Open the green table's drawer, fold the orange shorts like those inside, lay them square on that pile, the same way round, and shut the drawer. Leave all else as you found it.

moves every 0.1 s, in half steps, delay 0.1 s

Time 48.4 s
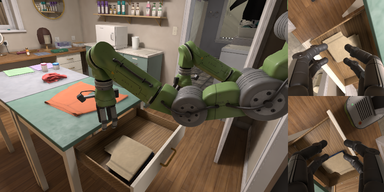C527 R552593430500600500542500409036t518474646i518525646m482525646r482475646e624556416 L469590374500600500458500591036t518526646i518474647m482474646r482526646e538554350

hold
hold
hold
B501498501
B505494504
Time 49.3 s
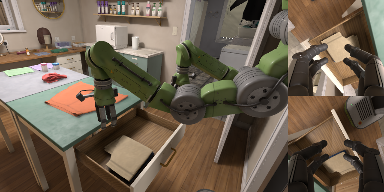C527 R549593435500600501545501410036t518474646i518525646m482525646r482475646e622556422 L468590377500600501455499589036t518526646i518474647m482474646r482526646e537554354

B532468522
B536464525
B539461528
L502498501 B543458530
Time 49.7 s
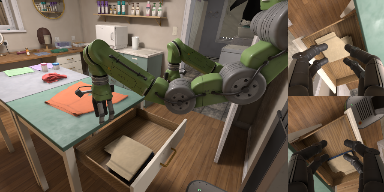C527 R540593449500600500551500414036t518474646i518525646m482525646r482475646e614556439 L463590385500600501449500586036t518526646i518474647m482474646r482526646e534554366

B546456532
B548453534
B549451535
B551450535
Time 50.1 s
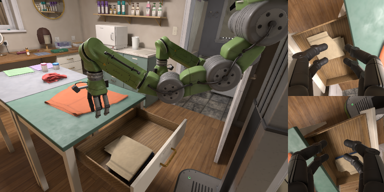C527 R526593466500600500559500419036t518474646i518525646m482525646r482475646e601556463 L456591396500600501441500581036t518526646i518474647m482474646r482526646e528554382

B552450536
B552449537
B551450536
B550451535
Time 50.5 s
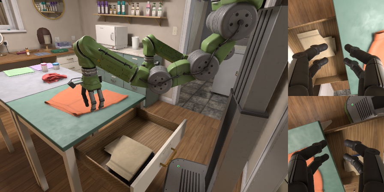C527 R506593487500600500568500427036t518474646i518525646m482525646r482475646e579556495 L445591408500600501432500573036t518526646i518474647m482474646r482526646e518554405

B549453534
B546455532
B543458530
B540460528
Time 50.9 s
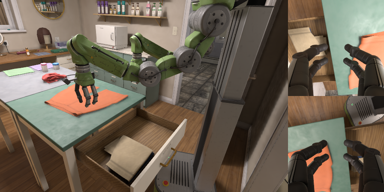C527 R491593499500600500574500433036t518474646i518525646m482525646r482475646e565556512 L436591416500600501426500567036t518526646i518474647m482474646r482526646e510554418

B536464525
B532468522
B527473519
B522478516
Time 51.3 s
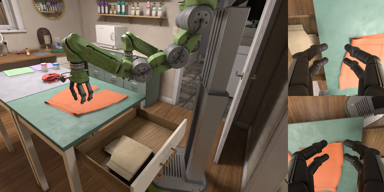C527 R477593509500600500579500439036t518474646i518525646m482525646r482475646e549556528 L428591422500600500421500561036t518526646i518474647m482474646r482526646e502554430

R503498497 B517483513
B512488509
B507493505
hold
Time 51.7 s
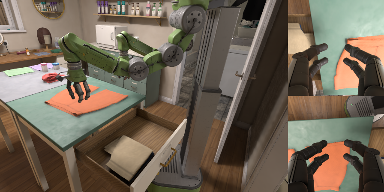C527 R470593513500600500581500441036t518474646i518525646m482525646r482475646e540556535 L425591424500600501419500558036t518526646i518474647m482474646r482526646e497554435

hold
hold
hold
hold
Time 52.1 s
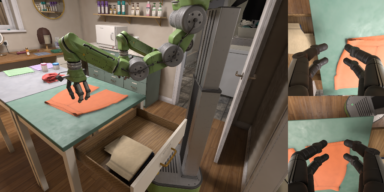C527 R470593513500600500581500441036t518474646i518525646m482525646r482475646e539556536 L425590424500600501419500558036t518526646i518474647m482474646r482526646e497554436

hold
hold
hold
hold
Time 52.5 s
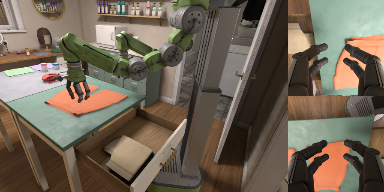C527 R470593513500600500581500441036t518474646i518525646m482525646r482475646e539556536 L425591424500600501419500558036t518526646i518474647m482474646r482526646e496554436

R505516480 L496520517
R505536462500498500500e498516490 L486542534500502500500e496514507
R503544456 L482550542
R504542460500498500500 L483546539499502502500
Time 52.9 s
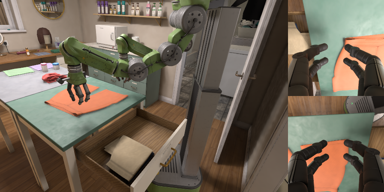C527 R470598508500600501582500442036t518474646i518525646m482525646r482474646e539558535 L423596428501600501419500559036t518526646i518474647m482474646r482526646e496556437

R505538462498498500500 L486544534499502502500
R506534466498498500500 L489540532
R507532471 L492536527500502502500
R506532476 L493536522
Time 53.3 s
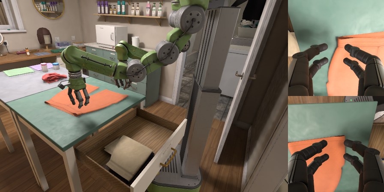C527 R471608499500600501582500443036t518474646i518525646m482525646r482474646e538563532 L419607436500600500420500560036t518526646i518474647m482474646r482526646e495558441

R504530483 L494532518
R503528487498498500500 L495528514
R502526493 L499526511
R501524498 L500524506
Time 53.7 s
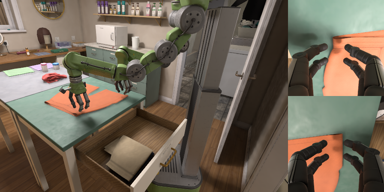C527 R471614496500600500583500444036t518474646i518525646m482525646r482474646e538565531 L418614439500600500420500560036t518526646i518474647m482474646r482526646e495559442

R503522497 L499522504
R503520497 L501520506
R502518500 L501518504
R502516501 L501514504
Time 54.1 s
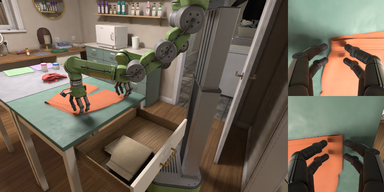C527 R471619495500600500583500444036t518474646i518525646m482525646r482474646e539567531 L417619440500600500420500560036t518526646i518474647m482474646r482526646e494559443

R502508501 L502508501
hold
hold
hold
hold
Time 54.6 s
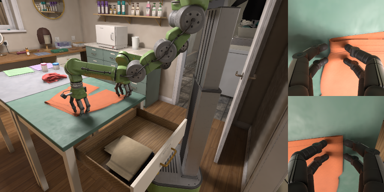C527 R471620495500600500583500444036t518474646i518525646m482525646r482474646e539568531 L417620440500600500420500560036t518526646i518474647m482474646r482526646e495560443

hold
R500502500
L502500501
R502502501 L502502501
L502502501
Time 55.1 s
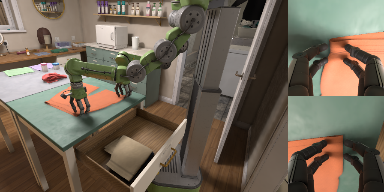C527 R471621495500600500583500444036t518474646i518525646m482525646r482474646e539568531 L417621440500600500420500560036t518526646i518474647m482474646r482526646e495560443

R502502501
L502500501
R502502501
L502500501
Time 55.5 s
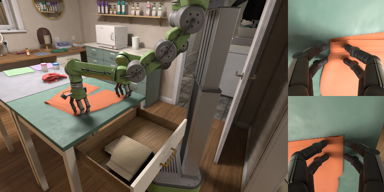C527 R471621495500600500583500444036t518474646i518525646m482525646r482474646e539568531 L417621440500600500420500560036t518526646i518474647m482474646r482526646e495560443

L502500501
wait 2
R502500501
R502502501 L502500501
R502504501
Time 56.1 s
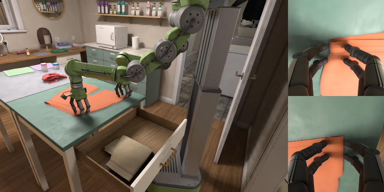C527 R471622495500600500583500444036t518474646i518525646m482525646r482474646e539568531 L417622440500600500420500560036t518526646i518474647m482474646r482526646e495560443

R502506501 L502502501
hold
R502504501 Lt500501501
R502504501500500500500r500499500
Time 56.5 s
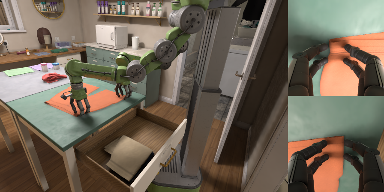C527 R471622495500600500583500444036t518474646i518525646m482525646r482475646e539569531 L417622440499600500420499560036t518526646i518474647m482474646r482526646e495560443

R502506501r500499501 L502502500
hold
R502504501r500498501
Rt500500501r500498501 L502504501
L502504501500500498500
Lr500500501
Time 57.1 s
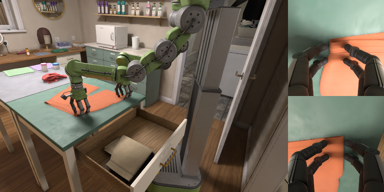C527 R471622495499600500583501444036t518474646i518525646m482525646r482475646e539569531 L417622440499600500420499560035t518525647i518474647m482474646r482526646e495560443

hold
Rr500497501
Lt500502500
hold
Lr500501500
Lt500503501
Rt500503500i500498500m500498500r500501501 Lt500499501i500503500m500502500r500497500
R500504502t500505500i500496500m500496500r500504500 L500502502t500496500i500506499m500504500r500495500
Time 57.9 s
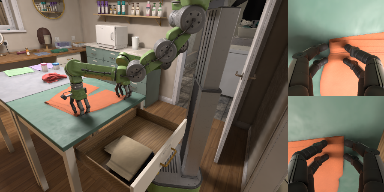C527 R471622495499600500583501444035t518474647i518525646m482525646r482475646e539569531 L417622440500600501420499560036t518525646i518474647m482474646r482526647e494559443

R499504504t500506500r500505500 Lt500495500i500506500
R499506504t500506500i500496500m500496500r500505500 L499504504t500495500i500505500m500504500r500495500
R499506502t500506499i500496500m500496500r500505500 L499504504t500495500i500505500m500504500r500495500
R500504502t500506499i500496500m500496500r500504500 Lt500496500i500505500m500504500r500495500
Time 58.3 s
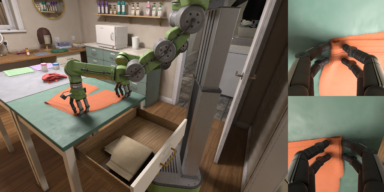C527 R470622495499600500583501444027t519479647i518521646m482522646r482480646e539569531 L416622441500600500420499561024t518520646i518480647m482478646r482520647e494559443

R501504504t500506500i500496500m500496500r500505500 L500504502t500495500i500505500m500505500r500495500
R499506504i500496500m500496500r500505500 L500504502i500505500m500505500r500495500
R499506504t500505500i500496500m500496500r500505500 L500504502t500495500i500506500m500505500r500495500
R501504504t500505500i500496500m500495500r500505500 L501504504t500495500i500506500m500505500r500495500
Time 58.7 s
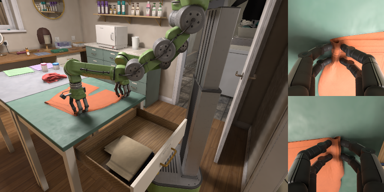C527 R469622496499600500583501444016t518485647i518517646m482517646r482485646e538568531 L415622441499600500420499560015t518516647i518485647m482483647r482516647e493558443

R500504502t500505500i500495500m500495500r500505500 L499506504t500495500i500506500m500505500r500494500
R499506502t500506500i500495500m500495500r500505500 L500506502t500495500i500506500m500505500r500494500
R499506504t500506500i500495500m500495500r500505500 L502504501t500495500i500507499m500505500r500495500
Rt500506500i500495500m500495500r500505500 L502506501t500495500i500507499m500506500r500494500
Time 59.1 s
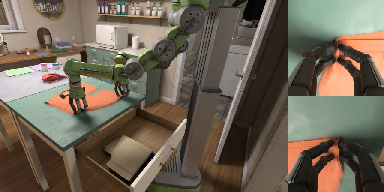C527 R468622497499600500583501444008t519489647i518512647m482513647r482489647e537568531 L414622442499600500420499561005t518512647i518490648m482487647r482511647e492557444

Rt500500499i500495500m500495500r500505500 Lt500494499i500507499m500506499r500494499
Rt500499499i500495500m500494500r500506500 Lt500500499i500508499m500507499r500493499
R504506499i500494499m500494499r500507499 Lt500500499i500503498m500508499r500493499
Ri500494500m500493499r500503499 L506506499t500497499i500506497m500504498r500496498
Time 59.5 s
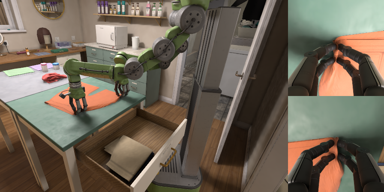C527 R468622497499600500583501444004t518489647i518509647m482509648r482490648e537568531 L414622442499600500420499560002t519511647i518492649m482489648r482509648e491557444

R504506501i500494500m500497499 Lt500485493i500521488m500520489r500480489
Ri500494500 Lt500474486i500536476m500535477r500465476
Rt500506497i500490495m500489495r500512495 Lt500467479i500544465m500542468r500456466
Rt500519491i500474483m500472484r500529484 L503504497
Rt500529483i500461470m500459471r500542471 Lr500457467
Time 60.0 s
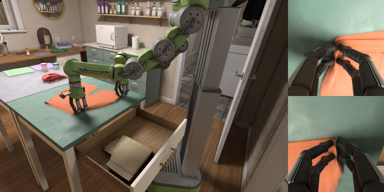C527 R468622497499600500583500444001t518489646i518506647m482508647r482490648e537568531 L414622442500600500420499560000t519509646i518493647m482492646r482507647e491557444

Rt500532480i500457465m500456466r500546465 Lt500469480
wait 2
R506490499r500545466 L505494497
R508478498 L507484496
R505472497 L507478496
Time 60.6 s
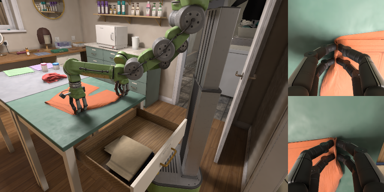C527 R468621497500600500583500444000t518490646i518506647m482507647r482491647e537568531 L414621442500600500420500560000t519508646i518494647m482492646r482507647e492557444

R507474496 L508476498
R512480497 L510482498
R512486497 L509486496
R513492495500502500500 L511492495500502500500
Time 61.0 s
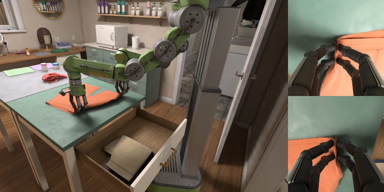C527 R470616496500600500583500444000t518490646i518506647m482507647r482491647e538567531 L415617441500600500420500560000t519508646i518494647m482492646r482507647e493558443

R513494493 L513494495
R516496492 L515494492
R520496491 L518494491
R524496488 L522494490
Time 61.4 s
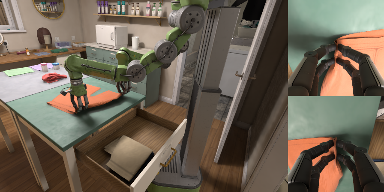C527 R473615494500600500582500443000t518490646i518506647m482507647r482491647e539567531 L418616440500600500421500561000t519508646i518494647m482492646r482507647e495559443

R526496487500502500500 L522494490500502500500
R527496485 L524496488
R529498484500502500500 L526498487500502498500
R531498482 L528496487498502500500
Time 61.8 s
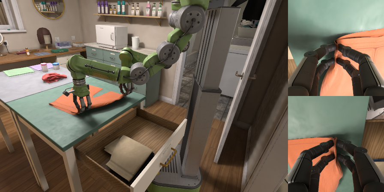C527 R478614491499600500582500442000t518490646i518506647m482507647r482491647e542567531 L423616437500600501421499562000t519508646i518494647m482492646r482507647e499562442

R534498481500502498500 L530496486498502500500
R536498481 L533498483500502500500
R534498481500502500500 L531498484
R524498488 L520498491500502498500
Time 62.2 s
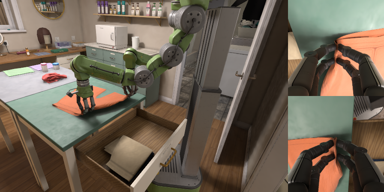C527 R485614487500600500581500441000t518490646i518506647m482507647r482491647e545568531 L429615434500600500422499563000t519508646i518494647m482492646r482507647e504566441

hold
hold
L500498502500500500500
hold
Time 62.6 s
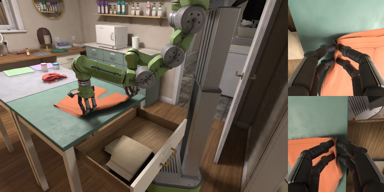C527 R486614485500600500581500441000t518490646i518506647m482507647r482491647e546568531 L430615433500600500423500564000t519508646i518494647m482492646r482507647e506566440

hold
hold
L502498501
hold
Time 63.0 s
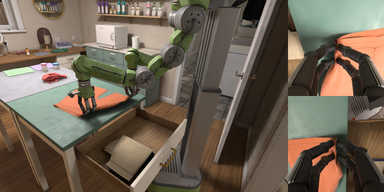C527 R486614485500600500581500441000t518490646i518506647m482507647r482491647e546568531 L430615433500600500423500564000t519508646i518494647m482492646r482507647e506566440

R502500501 L502498501
R510500498 L508498498
R516498492500502500500 L515498494
R522498488 L520498491500502500500
R524498488 L522498490
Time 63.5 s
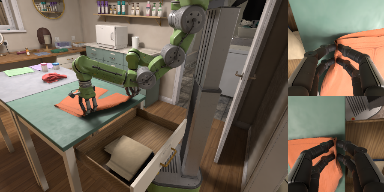C527 R488614484500600500580500440000t518490646i518506647m482507647r482491647e547568532 L432615432500600500423500564000t519508646i518494647m482492646r482507647e507567440

R525498485500502500500 L524498490
R527498485 L524498488500502500500
R529498484498502500500 L526498487
R531498484 L528498487500502500500
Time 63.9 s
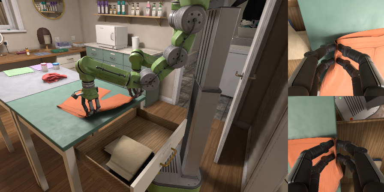C527 R493614481500600500579501439000t518490646i518506647m482507647r482491647e549569532 L436615429500600500424500565000t519508646i518494647m482492646r482507647e511569440

R532498482500502500500 L528496487
R532498482 L528496487500502500500
R533498483500502498500 L530498486
R533498483 L530498486500502500500
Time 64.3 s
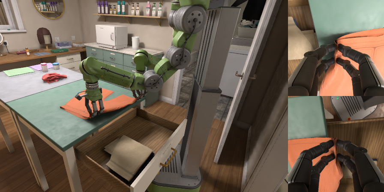C527 R500614477499600500579501438000t518490646i518506647m482507647r482491647e551569532 L442615426500600500425499566000t519508646i518494647m482492646r482507647e516571439

R531498482498502500500 L528498487500502500500
R531500482 L528498487500502500500
R531500484500502500500 L526498487500502500500
R530498486 L524498488500502500500
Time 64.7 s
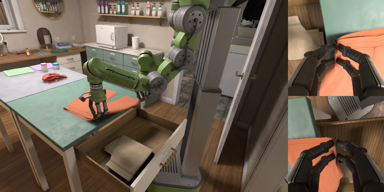C527 R506614473499600500578500437000t518490646i518506647m482507647r482491647e552570532 L448615423499600501426499567000t519508646i518494647m482492646r482507647e521572438

R526498487500502500500 L522498490
R524498488 L523500492500502498500
R520498489498502499500 L518498491
R516498492 L515498494
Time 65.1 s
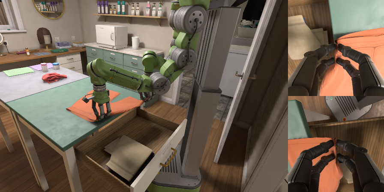C527 R512613469499600500577500436000t518490646i518506647m482507647r482491647e554570532 L453615421500600501427499568000t519508646i518494647m482492646r482507647e525573438

L510498498
R506500500
hold
R502498501
